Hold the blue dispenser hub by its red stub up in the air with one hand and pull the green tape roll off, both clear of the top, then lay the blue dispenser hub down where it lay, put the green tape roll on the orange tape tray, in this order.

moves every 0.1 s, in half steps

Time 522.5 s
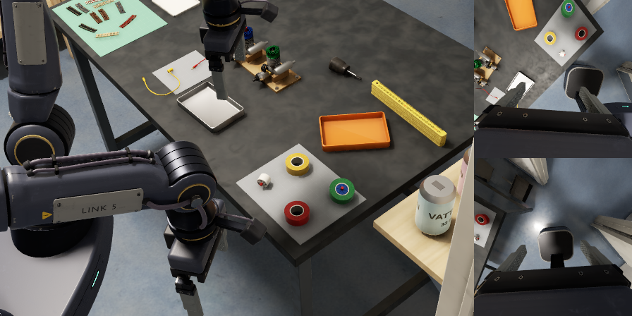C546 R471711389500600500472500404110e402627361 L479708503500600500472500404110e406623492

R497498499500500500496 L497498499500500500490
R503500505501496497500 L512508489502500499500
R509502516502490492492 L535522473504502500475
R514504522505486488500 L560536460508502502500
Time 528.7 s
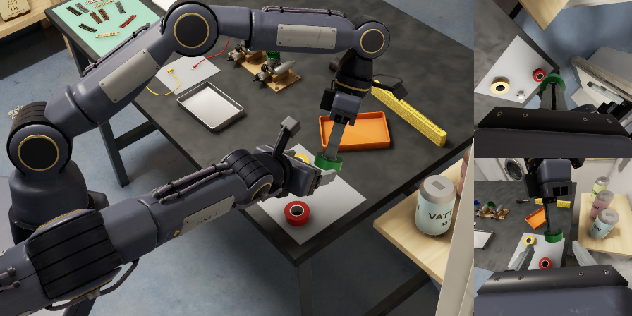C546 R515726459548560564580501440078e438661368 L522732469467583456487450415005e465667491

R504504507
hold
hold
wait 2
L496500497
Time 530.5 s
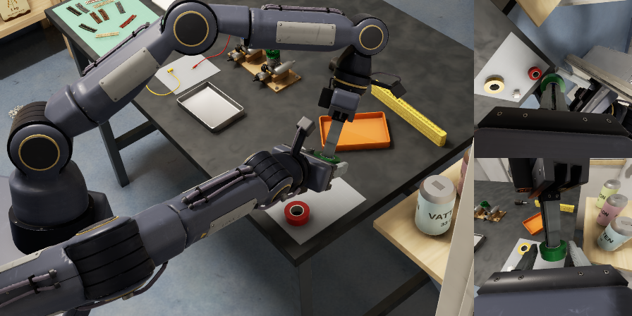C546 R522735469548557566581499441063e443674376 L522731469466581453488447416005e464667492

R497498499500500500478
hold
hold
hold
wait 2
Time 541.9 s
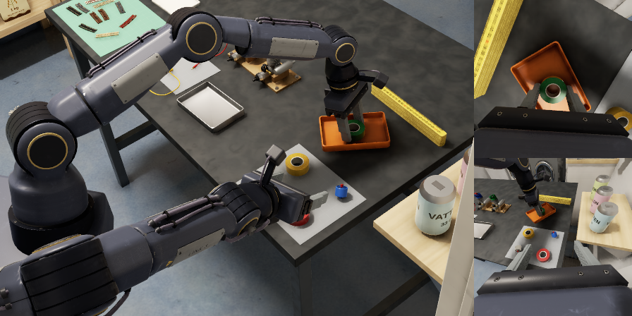C546 R509732451548557566581499441085e437660359 L541771523515598490444500417051e463683507

hold
hold
hold
hold
L497494499
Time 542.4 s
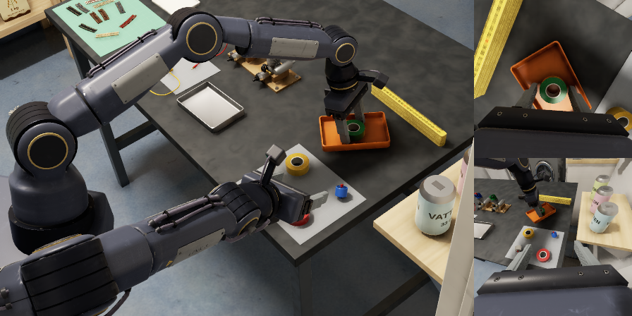C546 R509732451548557566581499441085e437660359 L541771523515598490444500417063e463683508

L497480499
L496462500500500500504
L493440499
L491428500500500500511
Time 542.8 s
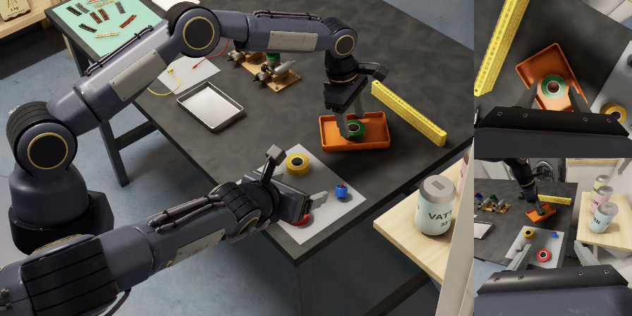C546 R509732451548557566581499441085e437660359 L541765524515598490444500417063e461679507

L489414504
L488408507500500500513
L487414505
L488432502
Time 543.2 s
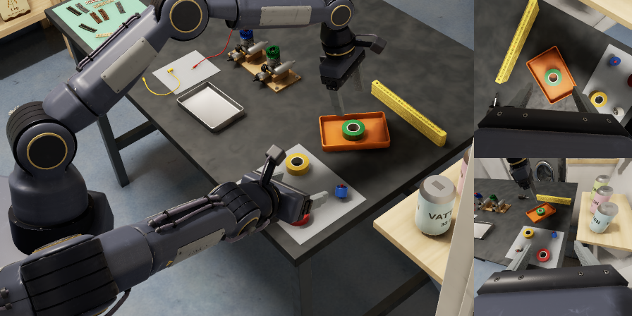C546 R509732451548557566581499441085e437660359 L539748525515598490444500417080e458669507

L491460500
hold
hold
L497498499
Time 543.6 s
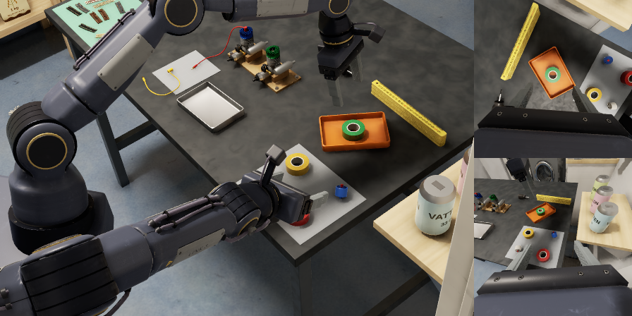C546 R509732451548557566581499441085e437660359 L538743525515598490444500417080e457667507

hold
hold
hold
hold
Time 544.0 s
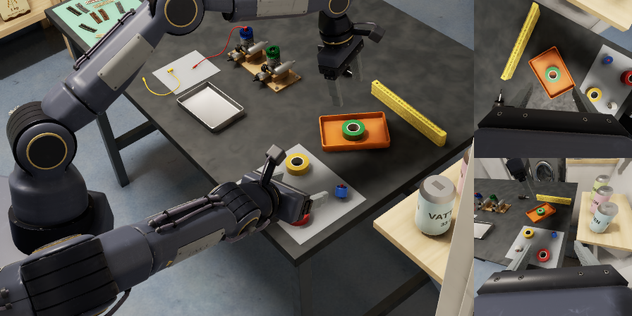C546 R509732451548557566581499441085e437660359 L538743525515598490444500417080e457667507

hold
hold
hold
hold
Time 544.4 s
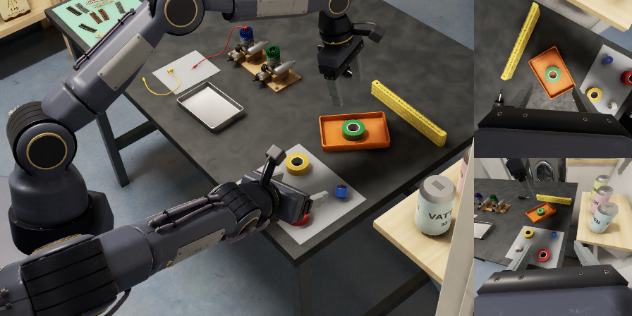C546 R509732451548557566581499441085e437660359 L538743525515598490444500417080e457667507

done
